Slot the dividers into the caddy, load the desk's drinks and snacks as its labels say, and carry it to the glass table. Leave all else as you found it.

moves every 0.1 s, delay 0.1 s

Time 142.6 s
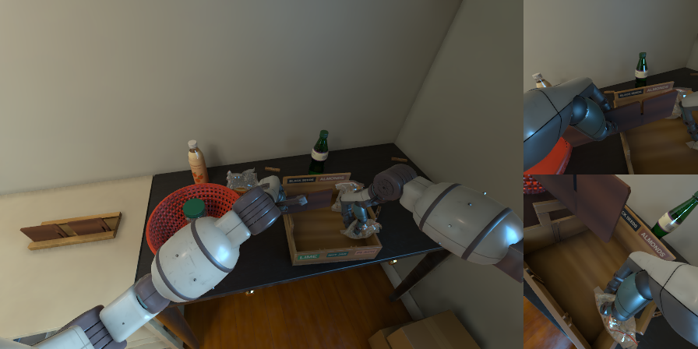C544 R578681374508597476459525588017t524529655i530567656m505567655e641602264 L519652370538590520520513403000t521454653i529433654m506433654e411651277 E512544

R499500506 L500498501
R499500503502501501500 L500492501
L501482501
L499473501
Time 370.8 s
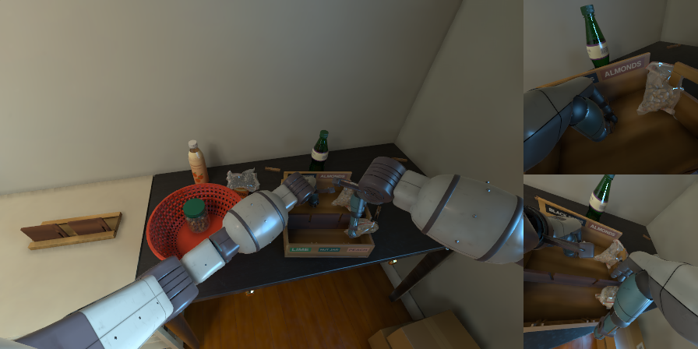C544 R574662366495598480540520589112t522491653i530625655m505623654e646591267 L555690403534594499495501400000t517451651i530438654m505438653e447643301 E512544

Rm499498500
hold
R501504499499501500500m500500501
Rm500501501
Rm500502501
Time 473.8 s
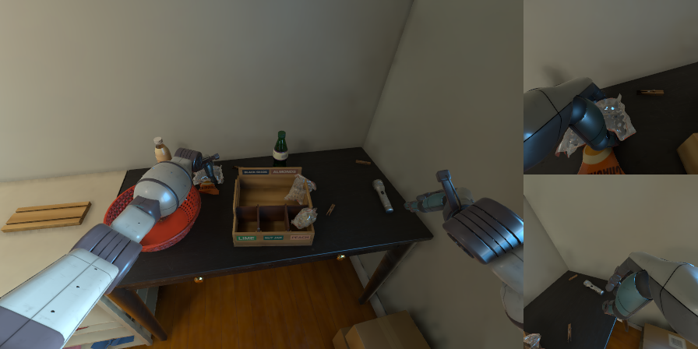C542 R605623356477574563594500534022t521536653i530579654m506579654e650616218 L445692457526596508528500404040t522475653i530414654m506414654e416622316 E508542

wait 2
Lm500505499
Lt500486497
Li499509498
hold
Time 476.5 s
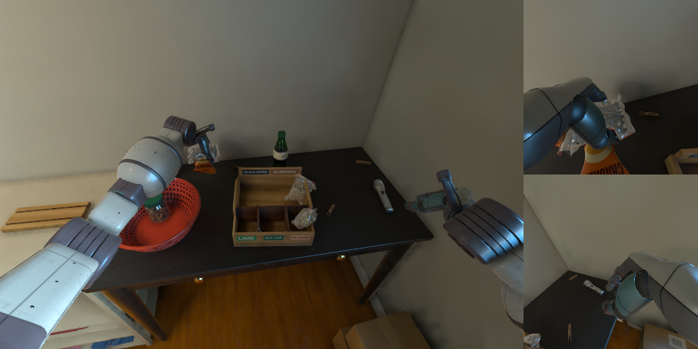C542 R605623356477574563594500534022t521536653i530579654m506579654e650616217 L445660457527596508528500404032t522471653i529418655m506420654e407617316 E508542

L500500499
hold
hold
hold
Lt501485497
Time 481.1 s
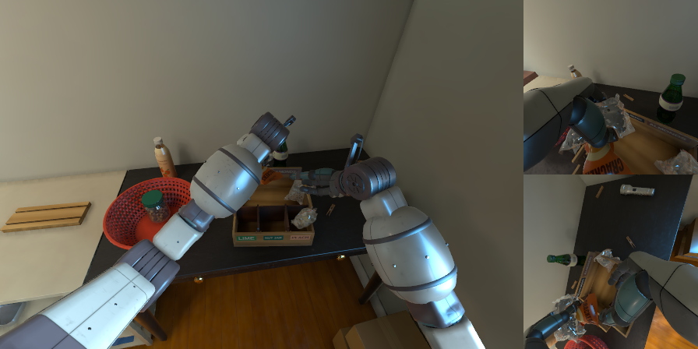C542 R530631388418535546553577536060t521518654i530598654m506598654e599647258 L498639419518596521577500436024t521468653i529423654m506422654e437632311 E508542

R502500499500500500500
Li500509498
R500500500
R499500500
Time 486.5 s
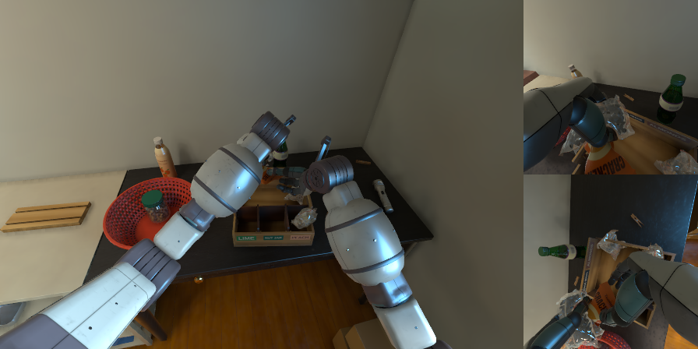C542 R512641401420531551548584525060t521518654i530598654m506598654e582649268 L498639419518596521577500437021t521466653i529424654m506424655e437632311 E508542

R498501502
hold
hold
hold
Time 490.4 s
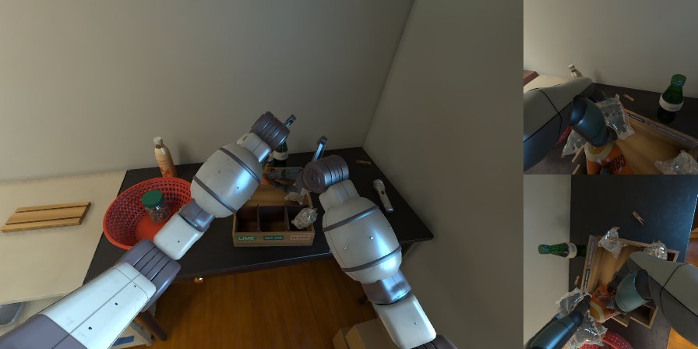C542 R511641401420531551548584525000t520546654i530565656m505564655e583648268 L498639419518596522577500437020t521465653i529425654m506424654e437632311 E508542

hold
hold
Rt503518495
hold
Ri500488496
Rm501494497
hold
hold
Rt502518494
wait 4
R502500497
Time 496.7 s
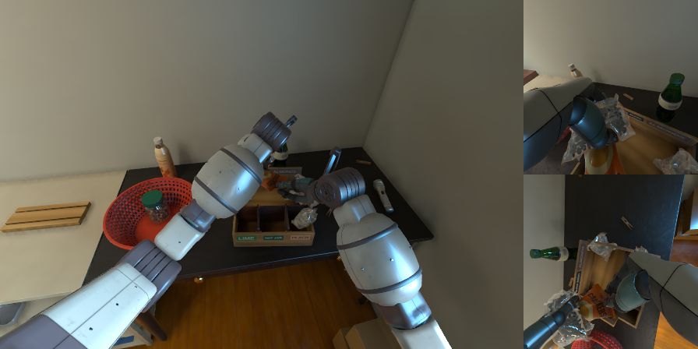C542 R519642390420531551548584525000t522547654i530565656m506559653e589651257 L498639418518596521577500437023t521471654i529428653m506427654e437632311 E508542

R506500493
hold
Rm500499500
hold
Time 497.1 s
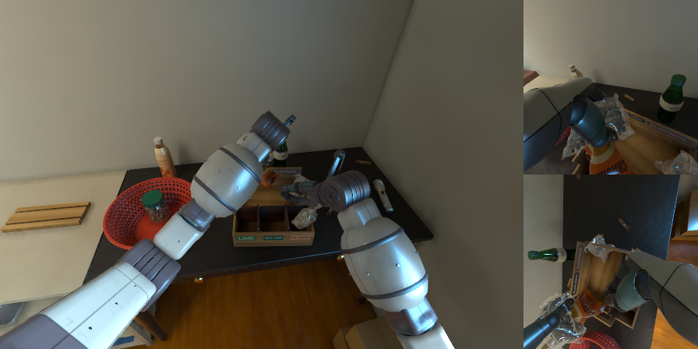C542 R520642388420531551548584525000t521550653i530563655m506560653e590652256 L498639419518596521577500437021t521467653i529426654m506425654e437632311 E508542

hold
Rt501502499i500500499m500504501
hold
Rt501506499i500498499m500502501
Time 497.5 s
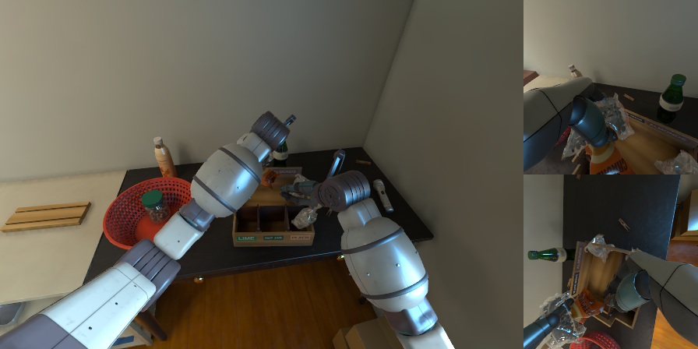C542 R520642388420531551548584525000t521550653i530565655m506563654e590652256 L498639419518596521577500437021t521467653i529426654m506425654e437632311 E508542

Rt501507499i500496499
R500500500t501504499i500497499
Rt500501500i500498499m500501500
hold
hold
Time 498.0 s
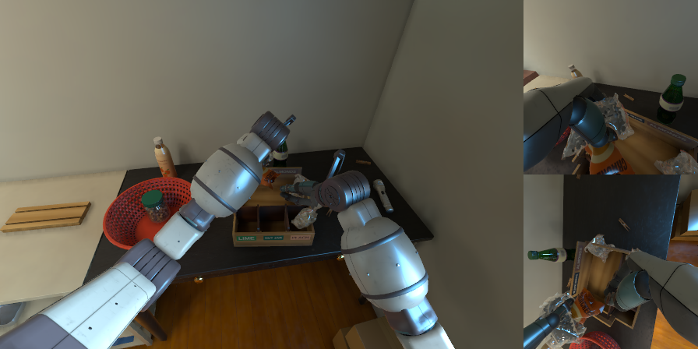C542 R520642388420531551548584525000t521551653i530566655m506564654e590652256 L498639419518596521577500437020t521466653i529426654m506424654e437632311 E508542

Rt501502499
hold
hold
Rt501503499i500497499m500499500
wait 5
Ri499497499
hold
hold
hold
hold
Ri500497499
Rt500502499
hold
hold
Rt501503499
Ri500498499m500501499
R500499501501500499500t500492501i500508501m500511501
R499498503501501499500t500473502i500524502m499530504e502498502
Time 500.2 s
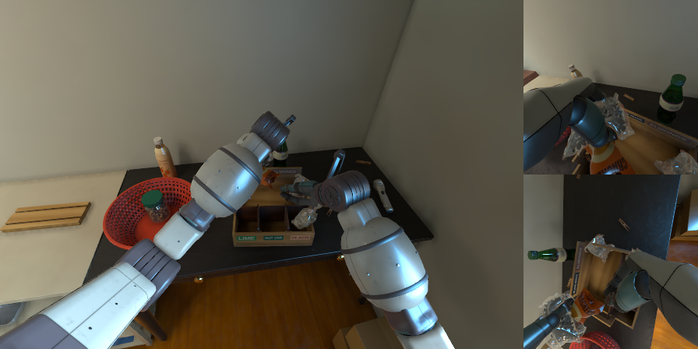C542 R520642388420531552549584525000t521550653i530567655m506566654e590652256 L498639419518596521577500437020t521466653i529426654m506424654e437632311 E508542

R499497503501501499500t501467501i500533500m500531501
R499497503501502500500t501472499i500523498m501520498
R499498503502502500500i500515498m501513498
R499498503502501499500m500508499
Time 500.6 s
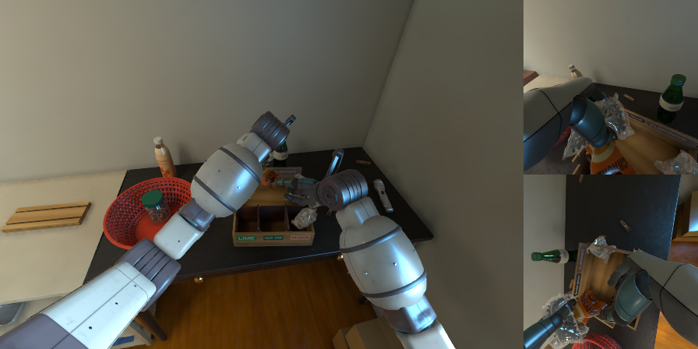C542 R520641390421530554550583525061t522516653i530598655m506597655e590651257 L498639419518596521577500437020t521466653i529426654m506424654e437632311 E508542

R499497503501501499500
R499497503501502499500
R499498503
R499497503502501499500
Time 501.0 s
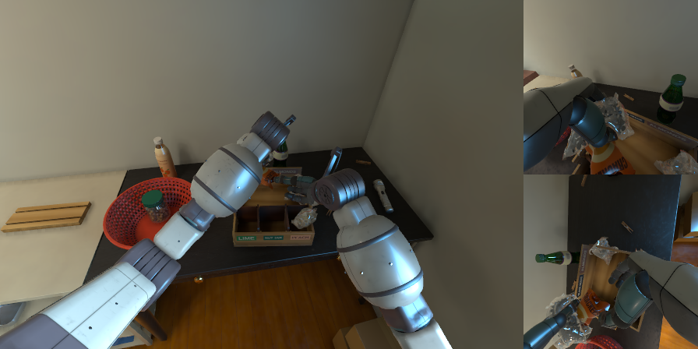C542 R520641391423531556551582526068t522514653i530602655m506603654e589651258 L498639419518596521577500437020t521466653i529426654m506424654e437632311 E508542

R499497503502501499500
R498497503502502500500
R498497503501502500500
R498498503501501499500
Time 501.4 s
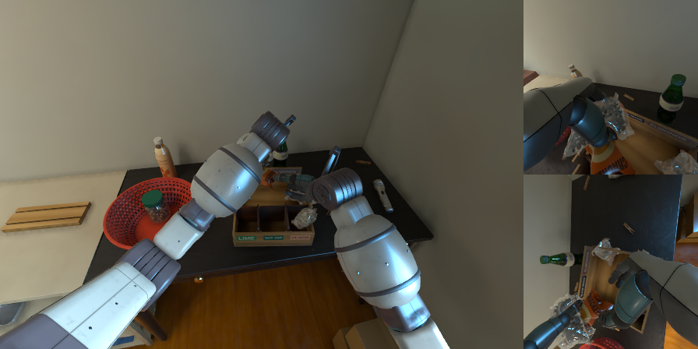C542 R519639392424530558552581527068t522514653i530602655m506603654e588652258 L498639419518596521577500437020t521466653i529425654m506424654e437632311 E508542

R499497503502501499500
R499498503502502499500
R499497503
R498498504501501500500
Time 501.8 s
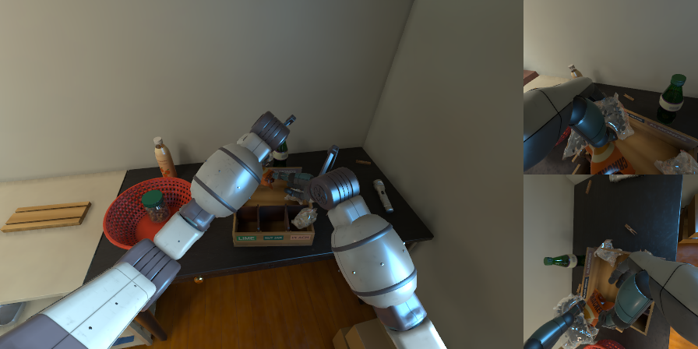C542 R518638394426530560554580527068t522514653i530602655m506603654e586652259 L498639419518596521577500437020t521466653i529425654m506424654e437632311 E508542

R494501507501501500500
R490504509
R487505510
R487505511
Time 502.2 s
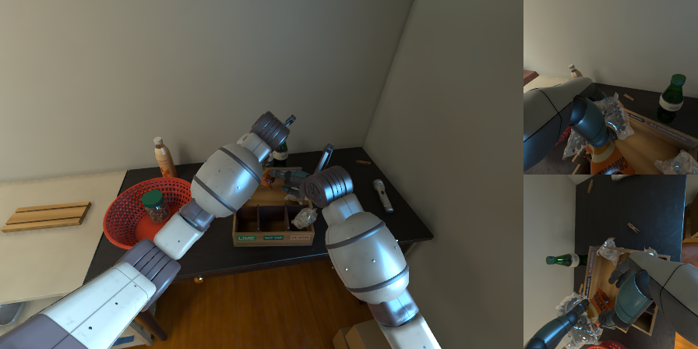C542 R515639397426529561554579528068t522514653i530602655m506603654e583652261 L498639419518596521577500437020t521466653i529425654m506424654e437632311 E508542

R488506511e492498509
R488505511e495497510
R488505510e502494512
R489505509e508491513
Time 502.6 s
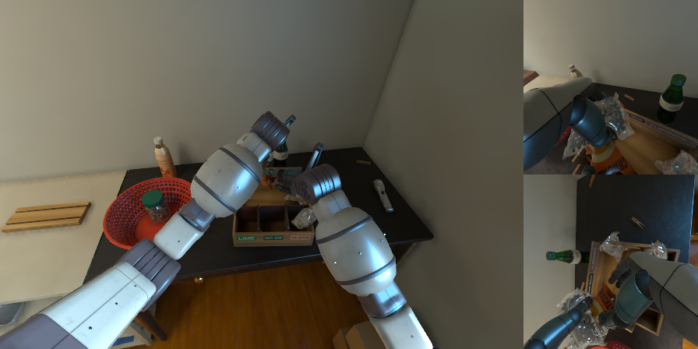C542 R510641402426529561554579528068t522514653i530602655m506603654e581650265 L498639419518596521577500437020t521466653i529425654m506424654e437632311 E508542

R494503505e508493509
R498500502e503497504
R500501499e501500500
hold
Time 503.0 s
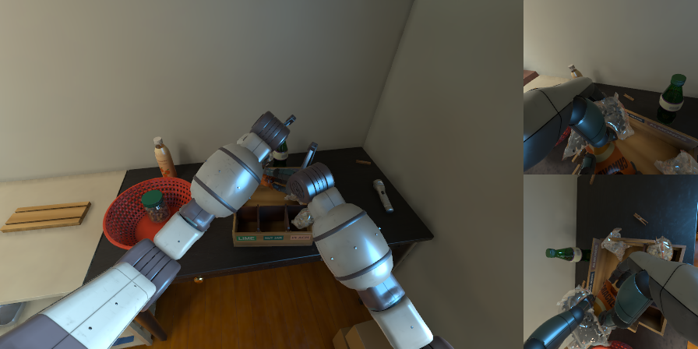C542 R508642403426529561554579528068t522514653i530602655m506603654e583648268 L498639419518596521577500437020t521466653i529425654m506424654e437632311 E508542

hold
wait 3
Rt500504500i500498500m500498500
Rt500507500i500495500m500495500
hold
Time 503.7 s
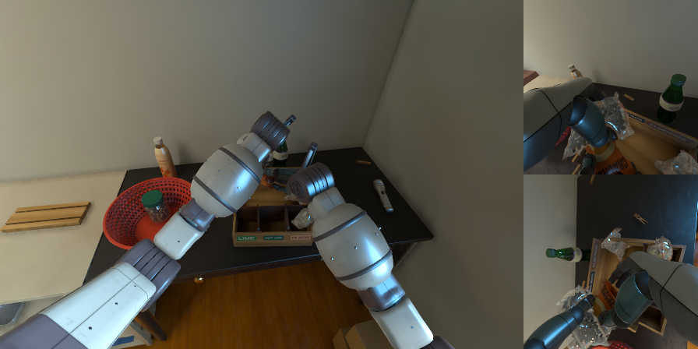C542 R508642403426529561554579528065t522516653i530601655m506602654e583648268 L498639419518596521577500437020t521466653i529425654m506424654e437632311 E508542

Rt500504500i500495500m500495500
Rt500503500i500495500m500495500
Rt500503500i500495500m500495500
Rt500503500i500495500m500495500
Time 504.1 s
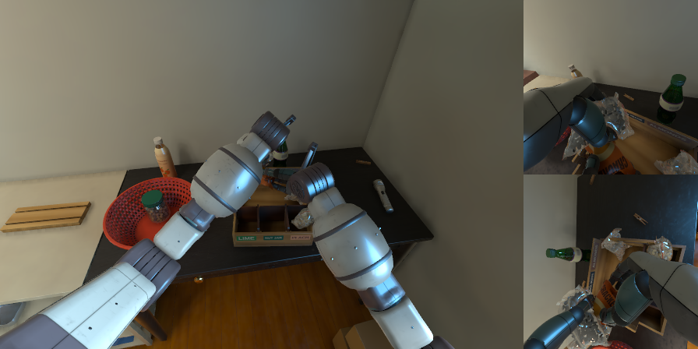C542 R508642403426529561554579528053t522521653i530594655m506595654e583648268 L498639419518596521577500437020t521466653i529425654m506424654e437632311 E508542

Rt500503500i500495500m500495500
Rt499504500i500495500m500495500
Ri500495500m500495500
Rt500504500i500495500m500495500
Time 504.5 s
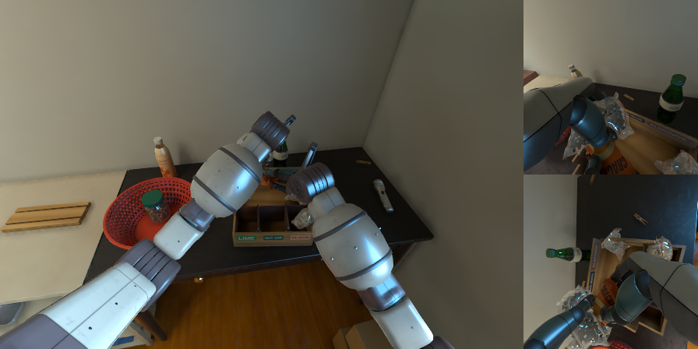C542 R508642403426529561554579528043t521525653i530589655m506588654e583648268 L498639419518596521577500437020t521465653i529425654m506424654e437632311 E508542

Rt500504500i500494500m500495500
Rt500504500i500494500m500495500
Rt500504500i500494500m500495500
Rt500505500i500494500m500495500
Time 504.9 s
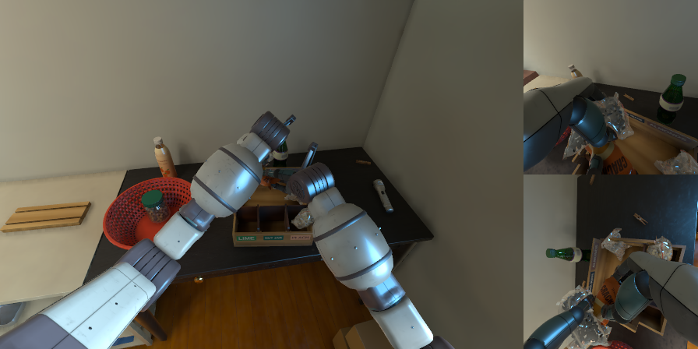C542 R508642403426529561554579528034t521528653i530582655m506582654e583648268 L498639419518596521577500437020t521465653i529425654m506424654e437632311 E508542

Rt500505500i500493500m500495500
Rt500506500i500493500m500495500
Rt500506500i500492499m500495500
Rt500507500i500492499m500494500
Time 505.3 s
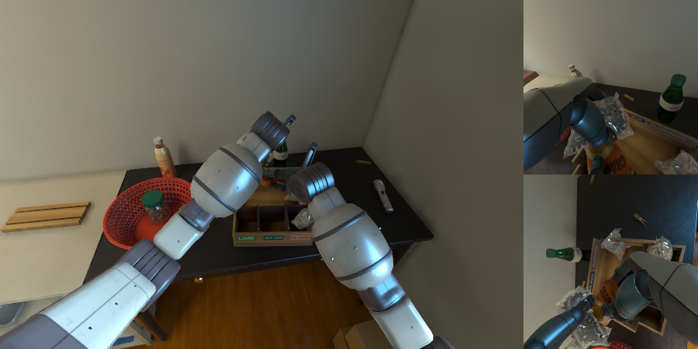C542 R508642403426529561554579528025t522531654i530576656m506577655e583648268 L498639419518596521577500436019t521465653i529425654m506424654e437632311 E508542

Rt500508499i500492499m500494499
Rt500503499i500493499m500494499
Ri500493499m500494499
Ri500498499m500494499
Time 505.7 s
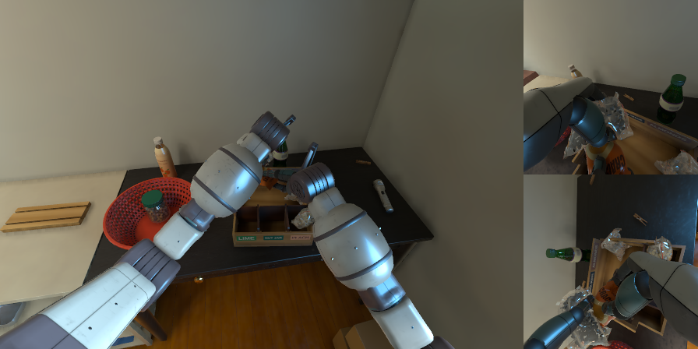C542 R508642403426529561554579528018t522533654i530570655m506572655e583648267 L498639419518596521577500436020t520465652i529425654m506424654e437632311 E508542

Rm500494499
Rm500494499
Rm500494500
Ri500499500m500494500
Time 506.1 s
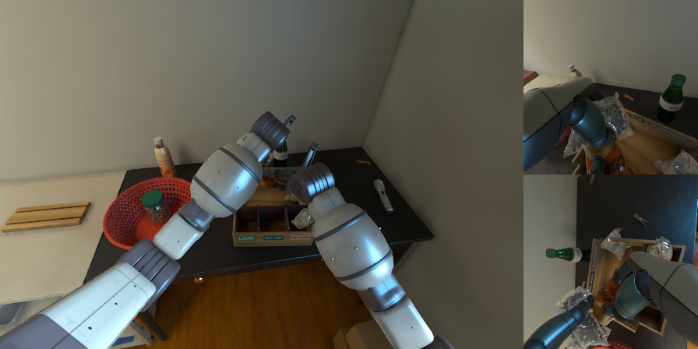C542 R508642403426529561554579528017t522531654i530570655m505567655e583648267 L498639419518596521577500436019t520465652i529425654m506424654e437632311 E508542

Rt500507499i499498499m500498499
Rt501516497i499492497m501496497
Rt501524494i499486495m501494496
Rt502526493i500485495m501492496
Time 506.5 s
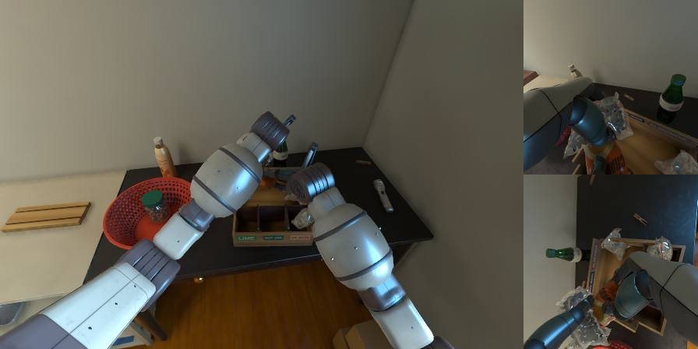C542 R508642403426529561554579528009t522537653i529567654m506565655e583648267 L498639419518596521577500436020t521465653i529425654m506424654e437632311 E508542

hold
Rm501492496
Rt501521493i499489496m501491496
hold
Rm500491496
Rt501522493i499489495m500491496
hold
Rm500491496
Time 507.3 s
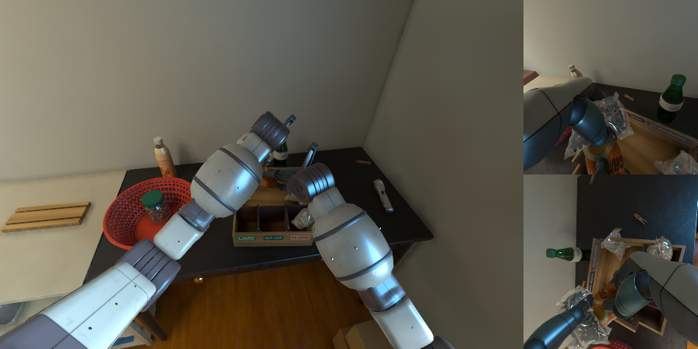C542 R508642403426529561554579528003t522539653i529563653m505563655e583648267 L498639419518596522577500437020t521465653i529424654m506424654e437632311 E508542

Ri500489496
Rm501491496
hold
Rt501523493i500488495m501491496
hold
hold
hold
Rt502524492
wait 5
R500500500
R502500497
R504501494
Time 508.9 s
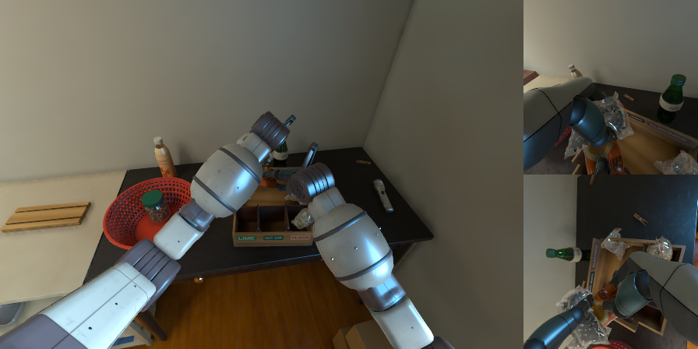C542 R508642403426529561554579528002t522539653i531562654m505562655e583649267 L498639419518596521577500437020t521465653i529424654m506424654e437632311 E508542

R505501492i498488495
R505501491 Lm500504498
R505501491
R505501491
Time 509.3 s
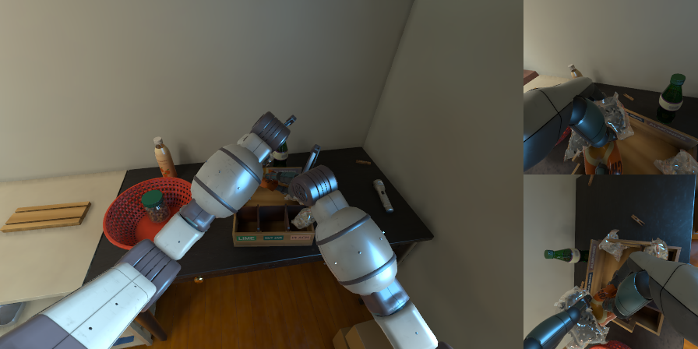C542 R510642400426529561554579528002t523540653i529563654m505563655e585650264 L498639418518596521577500437020t521466653i529425654m506426654e437632311 E508542

R505501491
R505501491i500487495
R505502491
R506502490
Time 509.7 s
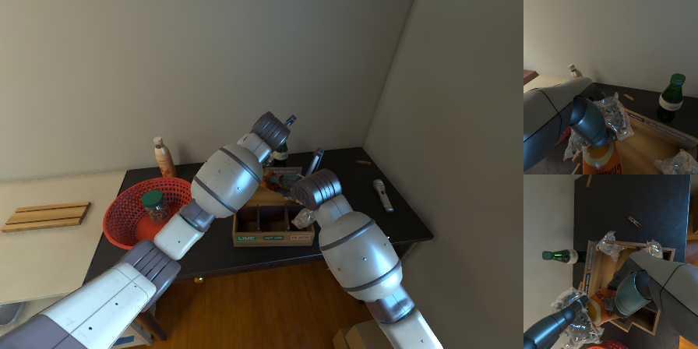C542 R511643397426529561554579528000t523543653i530563654m505559654e586650261 L498639418518596521577500436021t521467653i529425654m506426653e437632311 E508542

R507501490
R506501491t500521493
hold
R503501496
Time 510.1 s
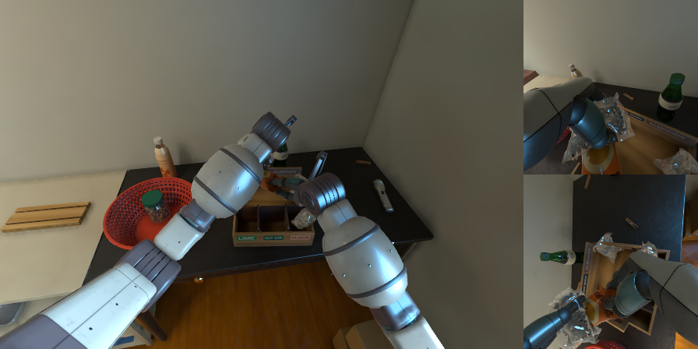C542 R513643394426529561554579528000t524543653i531563654m505559654e588651259 L499639418518596521577500436023t520471653i529426654m506427653e437632311 E508542

Ri498486494
hold
hold
hold
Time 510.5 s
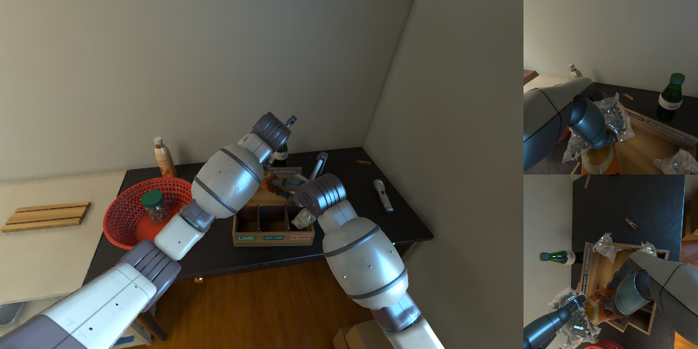C542 R513643394426529561554579528000t524543653i530563654m505559654e588651259 L499639418518596521577500437023t520471654i529427654m506427653e437632311 E508542

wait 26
R504501494
R506501491e509500493
R507502489
R508501489
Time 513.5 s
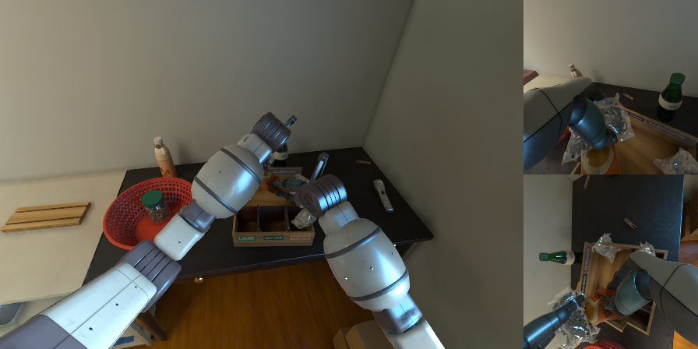C542 R514643393426529561554579528000t524543653i529563655m505559654e589651258 L499639418518596521577500437024t520472654i529427653m506427653e437632311 E508542

R508502488
R508502488
R508502488
R508502489
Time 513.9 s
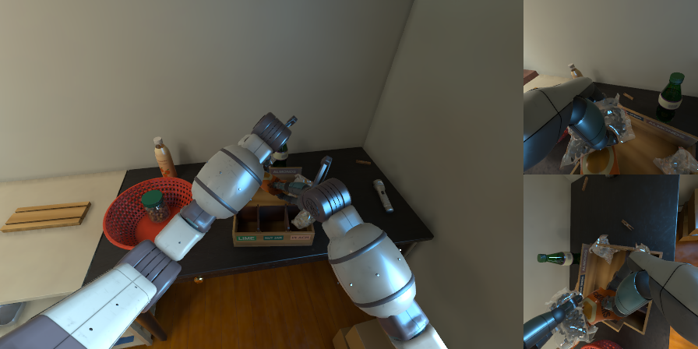C542 R516644389427529561554579527000t525544653i529563655m506557653e591652254 L499639418518596521577500437024t520473654i529428653m506427653e437632311 E508542

R506500493
hold
R502500497
hold
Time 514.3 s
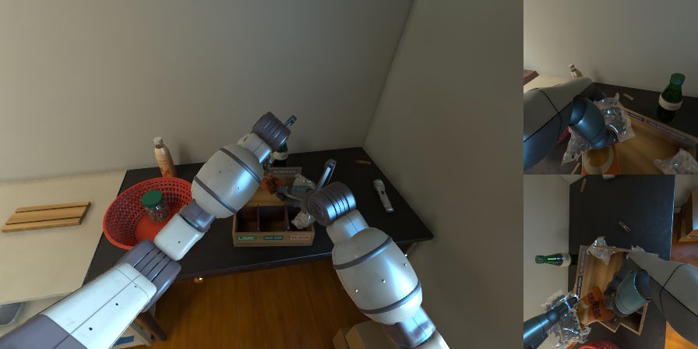C542 R517644388426529561554579528000t522546652i530564655m506555652e592652253 L498639418518596521577500437024t520472654i529427653m506427653e437632311 E508542

hold
hold
hold
hold
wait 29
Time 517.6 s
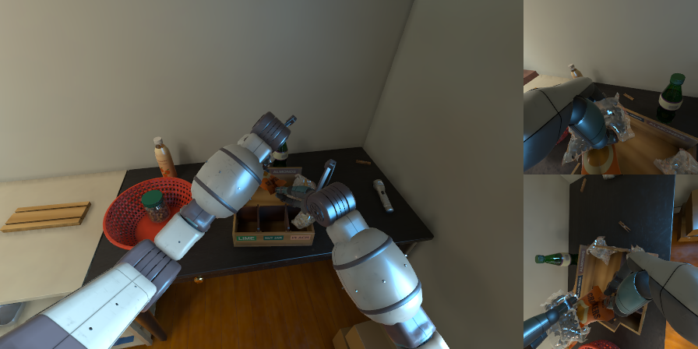C542 R517644387426529561554579528000t521546652i530563655m506555652e592652253 L498639418518596521577500437024t520472654i529427653m506427653e437632311 E508542

hold
hold
hold
hold
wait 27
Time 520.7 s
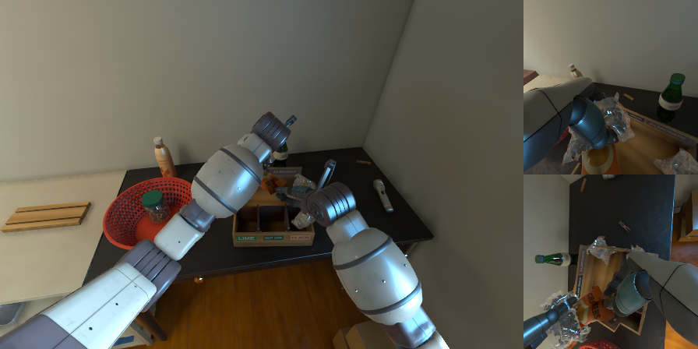C542 R517644387426529561554579528000t521546652i530563655m506555652e592652253 L498639418518596521577500437024t520472654i529427653m506427653e437632311 E508542

R501500500
R500500502t502510496i500494497m500507501
R499500503t501492500i500516502m499519503
R499499502t500479501i500525500m499529503
R500498501t500475502i500523501m500529502
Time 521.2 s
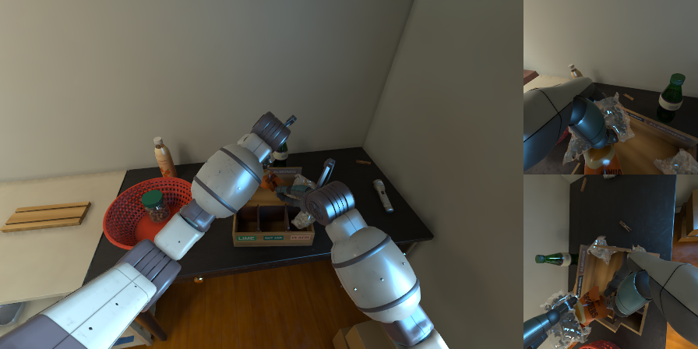C542 R517644388426529561554579527004t522544651i530570655m505568654e592652254 L498639419518596521577500437022t521468653i529425654m506426653e437632311 E508542

R502496500i500517499m501519500
R511494492m501510500
R521491484500499499500t500498500e522496487
R529492480503496497500e534492481
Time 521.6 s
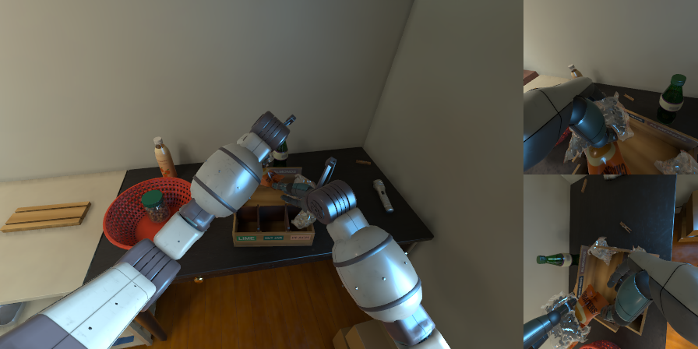C542 R520643387426529561554579528049t521523653i530592655m506592654e596651251 L498639419518596521577500437022t521468653i529425654m506426653e437632311 E508542

R533494482506493494500e540489478 L502500500500502501500
R533500487508490492500e541486478 L509509504499508501500
R530502493509488491500e541483481 L516518509499514501500
R526504497510487490500 L519524511499517501500
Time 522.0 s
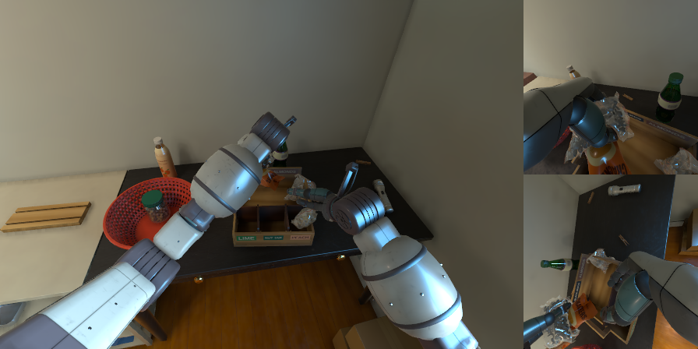C542 R532641381423531556558571540050t521523653i530593655m506593655e612646243 L500641420518596519572500431022t521467653i529425654m506426653e436631312 E508542

R524506498510487489500 L519526511499517501500e495499501
R524505498510487489500 L515528508499514501500e495500499
R525504499511487490500 L510529505500510500500e497503496
R525504499511487490500 L505532502500505500500e498507492
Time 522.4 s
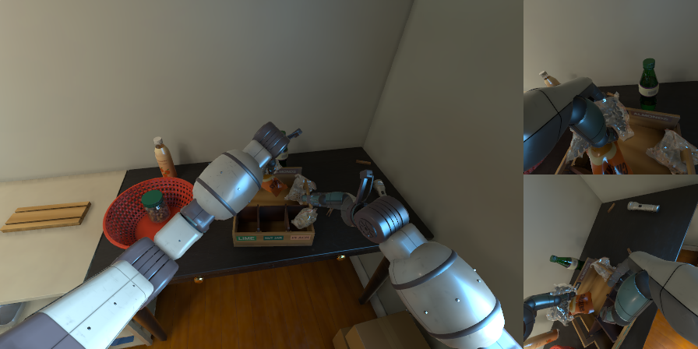C542 R542643379419537546559554560050t521523653i530593655m506593655e626638238 L507652423520597513556500417021t522467653i529424654m506426653e435631311 E508542

R525506498510487490500 L502533500500502500500
R524505498510487489500 L500532500
R524505499510487489500e530471493 L500531500
R524505499510488490500e530469495 L499533500
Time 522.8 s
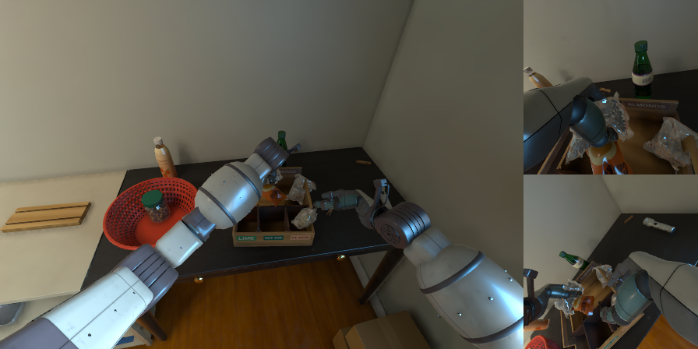C542 R552646378418543537553535577050t521523653i530593655m506593655e638627234 L508666424520597513554500416021t522467653i529424654m506426653e436635308 E508542

R525504498510488490500 L500531500
R524505498510487490500 L499528499
R524504498511487490500 L500522499
R524504498511487490500 L500519500
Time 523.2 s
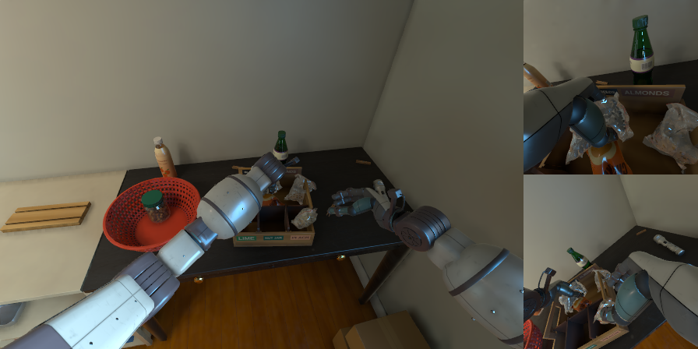C542 R562648377419551529542515590050t521523653i530593655m506593655e649614233 L508678424520597513554500416021t522467653i529424654m506426653e437637305 E508542

R523505498509488490500 L500518499
R515502499506492494500 L500517500e500501498
R506501500 L500515500
R500501499500500500500 L500510500
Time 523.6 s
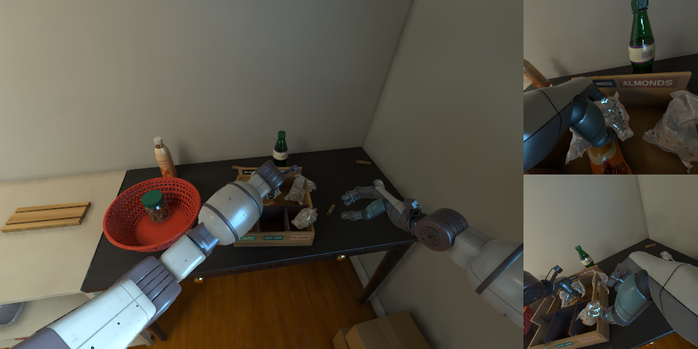C542 R569650376422557525530500595050t521523653i530593655m506593655e655604234 L508686424520597513554500416021t522466653i529424654m506426653e437638304 E508542

hold
hold
hold
hold
